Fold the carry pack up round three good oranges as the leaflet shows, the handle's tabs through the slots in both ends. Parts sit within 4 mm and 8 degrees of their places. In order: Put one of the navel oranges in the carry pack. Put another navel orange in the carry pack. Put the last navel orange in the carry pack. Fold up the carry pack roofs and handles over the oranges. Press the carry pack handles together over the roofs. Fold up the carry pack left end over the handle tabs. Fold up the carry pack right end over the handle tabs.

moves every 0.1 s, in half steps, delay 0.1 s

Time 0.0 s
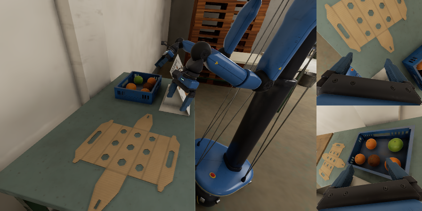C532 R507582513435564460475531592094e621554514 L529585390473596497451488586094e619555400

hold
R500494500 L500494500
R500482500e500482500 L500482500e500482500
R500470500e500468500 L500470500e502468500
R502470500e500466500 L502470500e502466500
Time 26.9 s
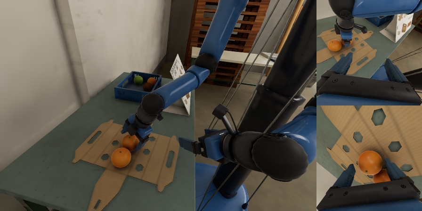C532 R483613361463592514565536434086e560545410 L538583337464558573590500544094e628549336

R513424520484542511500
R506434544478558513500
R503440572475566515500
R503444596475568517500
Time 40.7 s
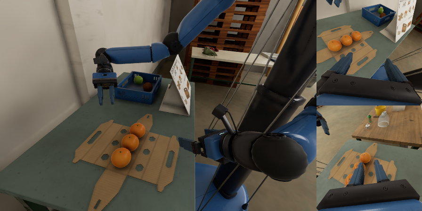C532 R456580373521557420403499474032e521529424 L537582335465558574591501542094e625549332

B527528481
R496504490 B530531479
B531532478
B529530479
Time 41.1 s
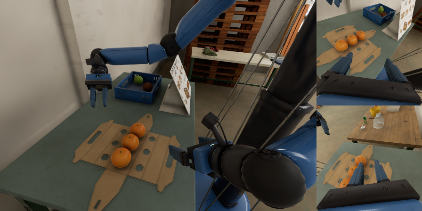C532 R448580365516558420402500480032e516529413 L525583322470557576593500537094e615549315

B525526482
B519519486
B511512491
hold
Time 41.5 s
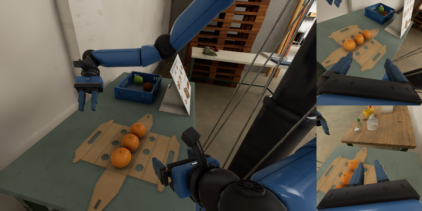C532 R442581361513558419401500484032e513529406 L518583315473557577595500533094e606549304

hold
B500500500
R502504502 L502504502
R498520498e500518500 L498520498e500518500
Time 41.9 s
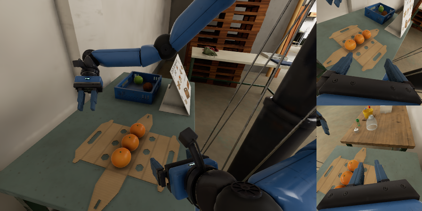C532 R443580362512557419401499485032e513529406 L518582316473558577595501532094e606549303

R498536496e500536500 L498536496e500536500
R498548498e500542500 L498546498e500544500
R500550500e496538500 L500550500e500542500
R502542502e498540500 L502542502e500540500
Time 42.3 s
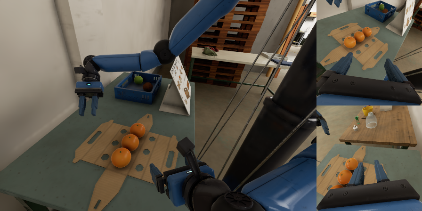C532 R442591361513557419401500484032e512537406 L518593315473558577595500532094e606558303

R502538502e500540500 L502540502e500540500
R500538500e500540500 L502538500e500540500
R500538500e500540500 L500538500e500540500
R500532500e502542500 L500532500e500540500
